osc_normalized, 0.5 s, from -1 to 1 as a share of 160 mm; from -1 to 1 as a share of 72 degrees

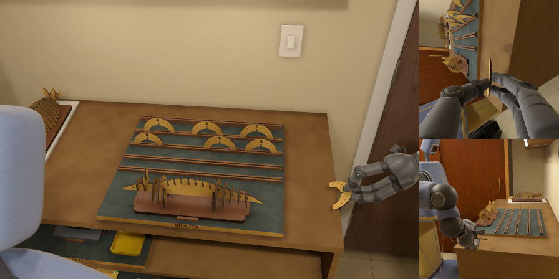R 637 -557 81, -4 81 -59, 2 -59 -81, 0, tips 0 -9 176, 15 11 178, -15 11 178. Base. Camera -147 -307 905, 75 14 -65, 14 -99 -4

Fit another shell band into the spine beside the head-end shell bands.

[-0.006, 0.325, 0.274, -0.414, -0.023, -0.012, 1.00, 0.000, 0.000, 0.000, 0.000, 0.000, 0.000, 0.000, 0.000, 0.000, 0.001, 0.001, 0.001]
